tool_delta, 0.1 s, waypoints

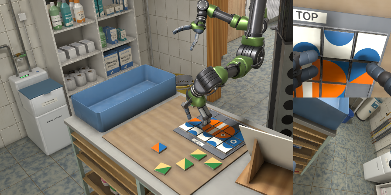R 159 619 1819, -79 50 -34, -60 -58 56, 126, tips 0 -75 146, 12 74 147, -12 74 147. L 138 751 1133, -1 100 1, -63 -1 78, 62, tips 0 40 139, 12 -39 140, -12 -39 140. Base. Camera 815, -5 48 88, 100 10 0

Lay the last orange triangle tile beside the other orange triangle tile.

R500500500t500500500i500500500m500500500 L597513499500500503500t500500500i500500500m500500500 B500500499
